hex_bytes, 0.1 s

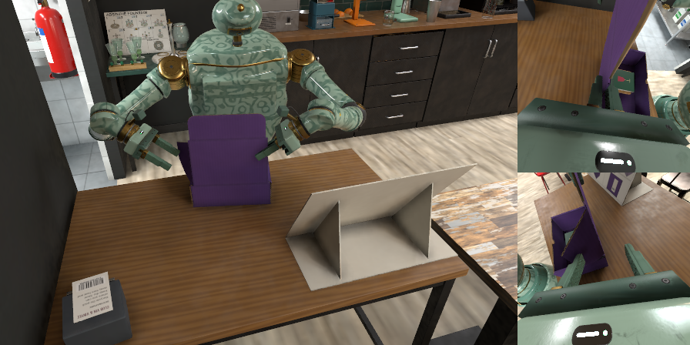R -261 558 922, 82 57 -11, -10 -4 -99, 73. L -4 556 938, -82 57 -6, -5 2 100, 7. Base. Camera 739, -1 55 83, 100 1 0

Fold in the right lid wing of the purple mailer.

84B7D386782C8067E0465800800800800800800FFF800800800
